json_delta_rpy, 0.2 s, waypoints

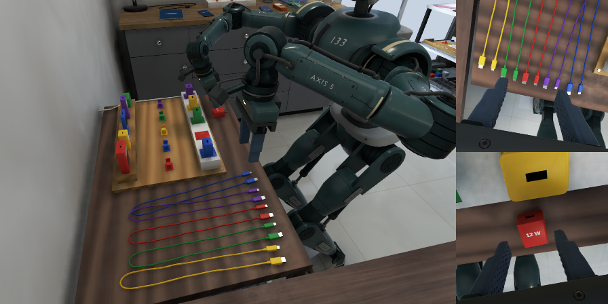R 425 -209 57, -25 -1 -97, 6 -100 0, 52. L 463 323 234, 10 0 -100, 0 -100 0, 56. Base. Camera 633 794 614, -20 -76 -62, -97 25 0

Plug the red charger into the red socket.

{"right": {"position": {"x": -1.0, "y": 0.3, "z": -2.0}, "rotation": {"roll": -0.1, "pitch": -0.4, "yaw": 0.0}, "grip": 0.45}, "left": {"position": {"x": -0.2, "y": 0.3, "z": -0.7}, "rotation": {"roll": 0.1, "pitch": -0.4, "yaw": 0.0}}, "base": {"forward": 0.3, "left": 0.1, "turn_left": 0.0}}
